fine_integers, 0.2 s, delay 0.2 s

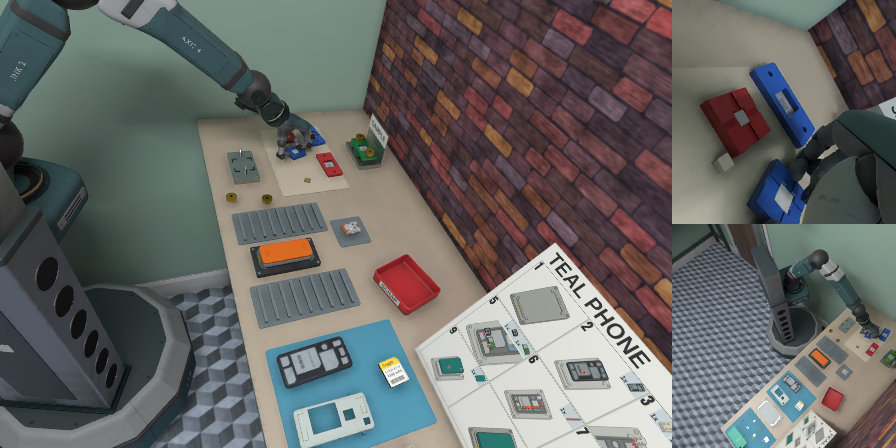R 337 -541 -3, -14 -13 -98, 66 -75 0, 23, tips 16 20 106, 17 72 107, 6 43 70. Base. Camera -522 -572 665, 68 -9 -72, 3 -99 15
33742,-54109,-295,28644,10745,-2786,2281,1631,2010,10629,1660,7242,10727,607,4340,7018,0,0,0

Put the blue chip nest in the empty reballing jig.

33746,-54108,112,28637,10759,-2765,808,1642,2472,10509,1690,6679,10607,608,4341,6528,-2,0,-1
